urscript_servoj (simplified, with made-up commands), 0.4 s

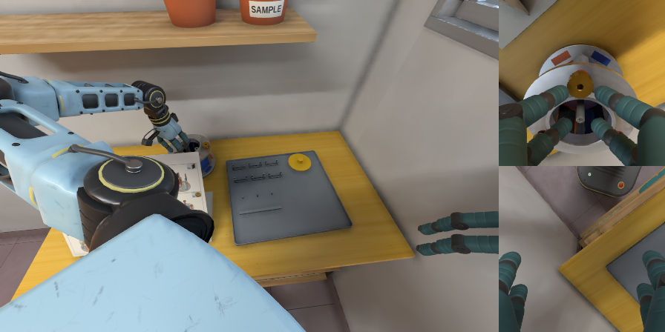R joints -46 147 64 110 -55 80 138, 402 -98 1161, 0 0 -100, -29 96 0, 112, tips 19 -66 131, 19 66 131, -19 66 131, -19 -66 131. L joints 64 123 -91 105 -82 57 90, 236 614 964, 12 4 -99, -35 94 0, 23, tips 18 19 130, 19 -20 131, -19 -18 130, -19 17 130. Torso joints 770. Base. Head 49 50. Camera 102 61 1465, 42 49 -77, 76 -65 0
right: servoj([-0.7971, 2.5639, 1.1163, 1.9224, -0.9670, 1.3961, 2.4121])
right: rq_move(0)
right: set_thumb([0.019, -0.066, 0.131])
right: set_index([0.019, 0.066, 0.131])
right: set_middle([-0.019, 0.066, 0.131])
right: set_ring([-0.019, -0.066, 0.131])
left: servoj([1.1253, 2.1395, -1.5931, 1.8277, -1.4328, 1.0002, 1.5791])
left: rq_move(201)
left: set_thumb([0.018, 0.019, 0.130])
left: set_index([0.019, -0.020, 0.131])
left: set_middle([-0.019, -0.018, 0.130])
left: set_ring([-0.019, 0.017, 0.130])
set_torso([0.770])
set_base([0.000, 0.000, 0.0000])
set_head([0.8629, 0.8708])

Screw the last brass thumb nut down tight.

right: servoj([-0.7977, 2.5647, 1.1162, 1.9212, -0.9670, 1.3961, 2.4117])
left: servoj([1.0853, 2.0445, -1.5428, 1.7442, -1.4220, 1.1298, 1.5951])
left: rq_move(228)
left: set_thumb([0.018, 0.014, 0.131])
left: set_index([0.019, -0.013, 0.131])
left: set_middle([-0.019, -0.013, 0.130])
left: set_ring([-0.019, 0.013, 0.130])
set_head([0.8604, 0.8703])
